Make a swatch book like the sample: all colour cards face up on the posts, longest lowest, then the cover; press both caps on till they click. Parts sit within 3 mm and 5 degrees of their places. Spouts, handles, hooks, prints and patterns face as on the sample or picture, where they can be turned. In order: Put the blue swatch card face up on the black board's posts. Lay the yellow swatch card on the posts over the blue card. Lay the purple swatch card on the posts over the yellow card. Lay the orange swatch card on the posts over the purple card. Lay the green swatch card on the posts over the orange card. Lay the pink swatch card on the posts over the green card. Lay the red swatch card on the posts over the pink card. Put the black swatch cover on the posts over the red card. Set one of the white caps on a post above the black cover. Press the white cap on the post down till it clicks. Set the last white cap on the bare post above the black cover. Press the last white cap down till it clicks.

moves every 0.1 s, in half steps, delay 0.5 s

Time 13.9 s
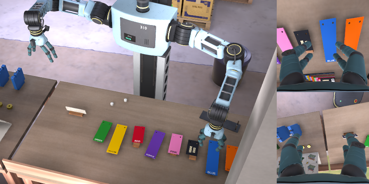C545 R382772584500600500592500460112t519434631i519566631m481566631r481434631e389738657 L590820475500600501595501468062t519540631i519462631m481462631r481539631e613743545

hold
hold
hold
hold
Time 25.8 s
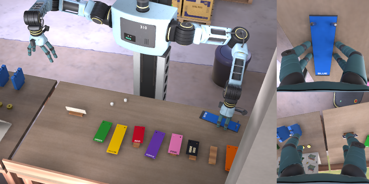C545 R382772584500600500592500460112t519434631i519566631m481566631r481434631e389738657 L616835524500600500452500412062t519538631i519461631m481461631r481538631e631754594

L488442500500496500500m500499500e499502513
L472436497500490500500m500501500
L449436492500482500500i500501500
L421452487500470500500
L399468481500462500500
L380484478500454500500e499500429
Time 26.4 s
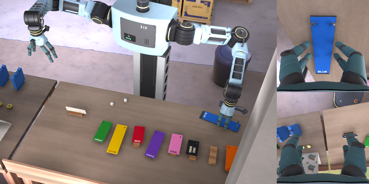C545 R382772584500600500592500460112t519434631i519566631m481566631r481434631e389738657 L615831524500600500452500412065t519540631i519459631m481459631r481540631e631754596

L369492477500450500500
L362496477500448500500
L360498476499446502500
L359500478501446503500
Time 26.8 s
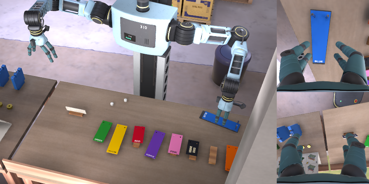C545 R382772584500600500592500460112t519434631i519566631m481566631r481434631e389738657 L607822522500600500462500408064t519540631i519460631m481460631r481540631e631753593

L359500478501446503500
L359500478501446503500
L357500477499446502500
L357500477499446502500
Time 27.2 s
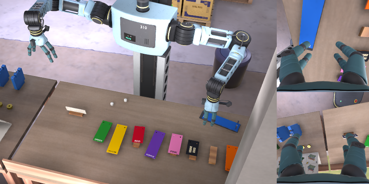C545 R382772584500600500592500460112t519434631i519566631m481566631r481434631e389738657 L587821519501600500487500401064t519540631i519460631m481460631r481540631e630752578

L357500477499446502500
L357500477501446503500e398472387
L357498477501446503500e390476396
L356498476499446502500e378478405
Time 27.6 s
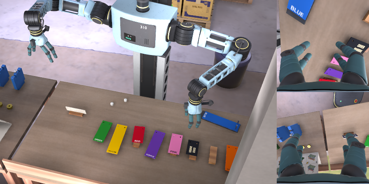C545 R382772584500600500592500460112t519434631i519566631m481566631r481434631e389738657 L566821515501600500516500401064t519540631i519460631m481460631r481540631e623747558

L357498477499444502500e377486418
L356500476499444502500e374490430
L358498475498446503500e371496443
L358500475498446503500
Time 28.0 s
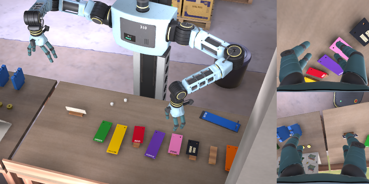C545 R382772584500600500592500460112t519434631i519566631m481566631r481434631e389738657 L544821512501600500543500410064t519540631i519460631m481460631r481540631e608743540

L358498475498446503500
L358504475499446502500
L360510476499446502500
L371518478499450502500
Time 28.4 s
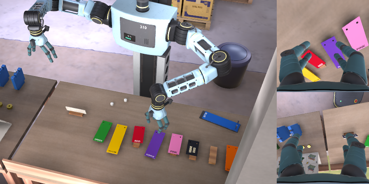C545 R382772584500600500592500460112t519434631i519566631m481566631r481434631e389738657 L522821508501600501567499426064t519540631i519460631m481460631r481540631e588741528

L386526480498456503500
L412532484498466503500
R503498502 L437534488498476503500
L463530492498484503500
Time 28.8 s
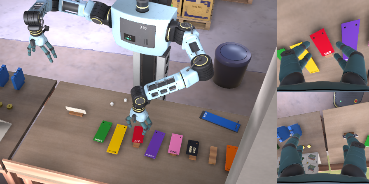C545 R382772584500600500592500460112t519434631i519566631m481566631r481434631e389738657 L500821504501600500585499448064t519540631i519460631m481460631r481540631e567743523

L482522496
L495514497499496502500
hold
hold
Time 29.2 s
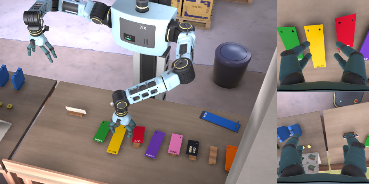C545 R382772584500600500592500460112t519434631i519566631m481566631r481434631e389738657 L482825501501600501595499469064t519540631i519460631m481460631r481540631e550747525

L502500501
hold
hold
hold
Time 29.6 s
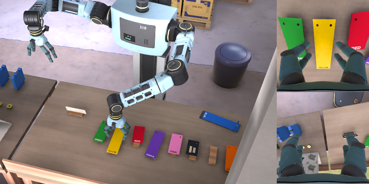C545 R382772584500600500592500460112t519434631i519566631m481566631r481434631e389738657 L478829501500600500596500474064t519540631i519460631m481460631r481540631e547750525

hold
L504498500
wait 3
L503500502
hold
hold
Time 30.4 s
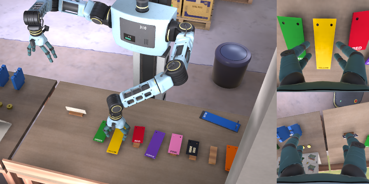C545 R382772584500600500592500460112t519434631i519566631m481566631r481434631e389738657 L478829500500600500596500474064t519540631i519460631m481460631r481540631e547750525

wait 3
L505504499
L507510497
L507516497
L505518499r500499500
L503518499t500497500i500504500m500504500r500496500
L502516501i500503500m500503500r500497500
L502512501i500504500m500504500r500496500
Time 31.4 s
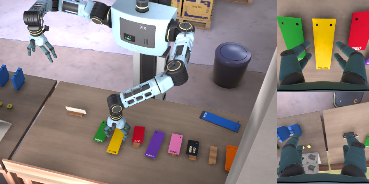C545 R382772584500600500592500460112t519434631i519566631m481566631r481434631e389738657 L479829500500600500596500474064t519540631i519460631m481460631r481540631e547750525

Lt500499500i500501500m500501500r500499500
hold
Lt500495500i500505500m500505500r500496500
hold
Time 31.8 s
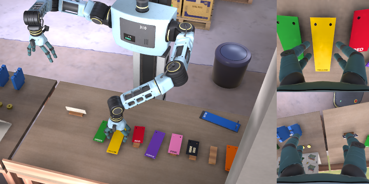C545 R382772584500600500592500460112t519434631i519566631m481566631r481434631e389738657 L479832500500600500596500474062t519539631i519461631m481461631r481538631e547752525

Lt500499500i500502500m500502500r500498500
Lt500498500i500504500m500504500r500496500
hold
hold
